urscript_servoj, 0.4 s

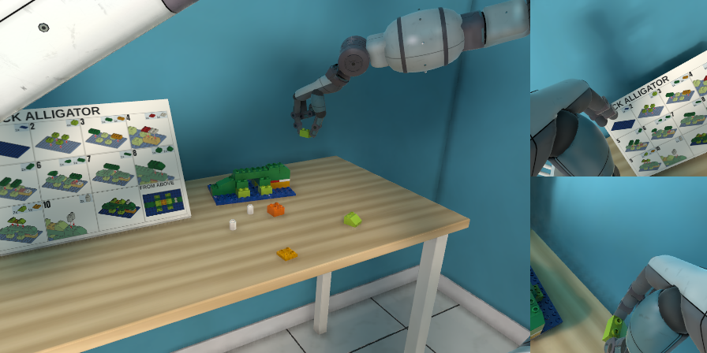R joints 71 52 -83 90 50 -41 37, 767 -270 891, 4 2 -100, 97 26 4, 13, tips 21 35 153, 24 80 155, 9 56 78. L joints 33 53 -3 112 50 -89 20, 637 451 1133, 0 0 -100, -100 0 0, 119, tips 21 14 152, 30 -130 154, 6 -130 154. Torso joints 560. Base. Camera -151 461 1199, 78 -50 -37, -53 -85 1
servoj([1.2435, 0.9036, -1.4409, 1.5677, 0.8763, -0.7191, 0.6427]) # right
rq_move(228) # right
set_thumb([0.021, 0.035, 0.153]) # right
set_index([0.024, 0.080, 0.155]) # right
set_middle([0.009, 0.056, 0.078]) # right
servoj([0.5776, 0.9307, -0.0579, 1.9602, 0.8760, -1.5481, 0.3431]) # left
rq_move(0) # left
set_thumb([0.021, 0.014, 0.152]) # left
set_index([0.030, -0.130, 0.154]) # left
set_middle([0.006, -0.130, 0.154]) # left
set_torso([0.560])
set_base([0.000, 0.000, 0.0000])

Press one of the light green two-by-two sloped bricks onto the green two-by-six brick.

servoj([1.1936, 0.7273, -1.3954, 1.6317, 0.5513, -1.0406, 1.1371]) # right
rq_move(255) # right
set_thumb([0.024, 0.060, 0.145]) # right
set_index([0.027, 0.056, 0.147]) # right
servoj([0.5739, 0.9300, -0.0571, 1.9593, 0.8761, -1.5458, 0.3425]) # left
set_base([0.000, 0.000, 0.0001])
